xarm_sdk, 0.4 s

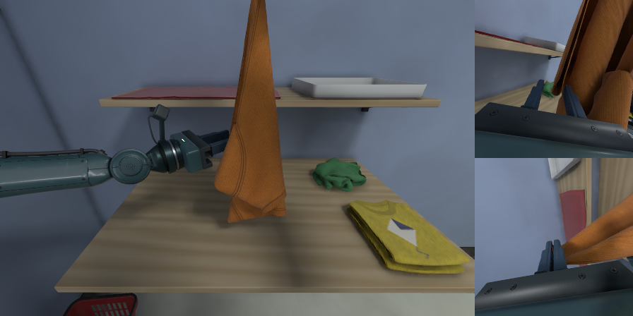R 503 -45 1335, 94 5 -33, -32 -3 -95, 3. L 525 18 1060, 55 -84 5, -84 -55 0, 39. Base. Head 0 28. Camera 121 0 1221, 88 0 -47, 0 -100 0
right.set_servo_cartesian([502.6, -44.5, 1334.6, -109.0, -0.6, -87.1])
right.set_gripper_position(21)
left.set_servo_cartesian([524.7, 18.5, 1059.7, 0.7, -86.9, 122.4])
left.set_gripper_position(298)
base.move(0.0, 0.0, 0.0)
head.move(-0.1, 27.9)

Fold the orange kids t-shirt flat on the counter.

right.set_servo_cartesian([502.3, -44.5, 1334.8, -109.0, -0.6, -87.1])
right.set_gripper_position(25)
left.set_servo_cartesian([527.3, 8.7, 1061.1, 0.9, -86.9, 121.8])
left.set_gripper_position(226)
base.move(0.0, -0.2, 0.0)
head.move(-0.1, 28.1)
